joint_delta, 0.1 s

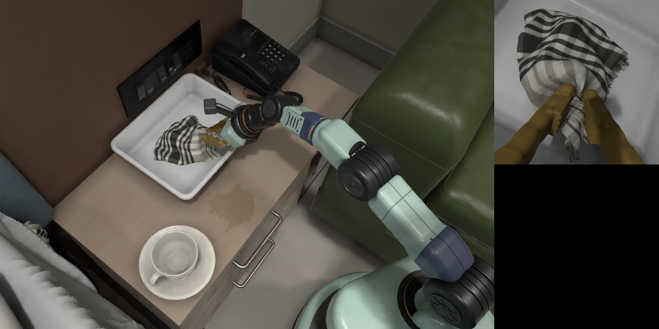R joints -16 67 44 31 37 131, 556 219 52, 45 46 -77, 71 -70 -1, 4. Torso joints 299. Camera 64 370 811, 45 -23 -86, -39 -92 4

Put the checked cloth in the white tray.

R498513499492493502496
